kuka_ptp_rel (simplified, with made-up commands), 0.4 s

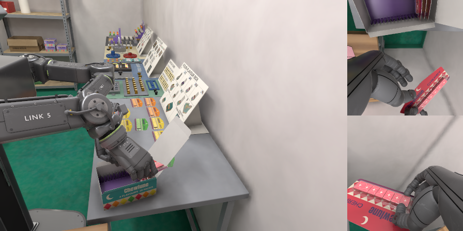R joints 124 49 -122 98 75 -63 87, 611 -259 239, 11 19 -98, 87 -50 0, 8, tips 16 24 91, 15 52 92, 5 37 55, -9 36 48, -19 34 44. L joints 90 3 -87 92 48 -62 -107, 558 -188 232, 86 -51 -7, 15 13 98, 13, tips 13 -27 104, 20 -52 105, 6 -52 105, -8 -34 55, -18 -34 49. Torso joints 690. Base. Camera 672 -673 643, 1 87 -49, 100 2 6

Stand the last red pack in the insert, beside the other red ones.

R: PTP_REL {A1 -0.04, A2 -0.06, A3 0.01, A4 -0.06, A5 0.01, A6 0.00, A7 0.00}
R: GRIP(0.0)
L: PTP_REL {A1 -4.14, A2 1.34, A3 3.11, A4 -3.26, A5 2.51, A6 8.00, A7 -0.78}
